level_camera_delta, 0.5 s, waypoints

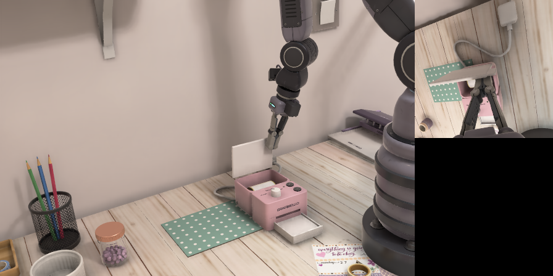R 99 407 960, -28 95 14, 86 18 48, 0. Camera 538, -4 37 93, 100 10 0

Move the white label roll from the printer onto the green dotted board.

R480497512516507489500
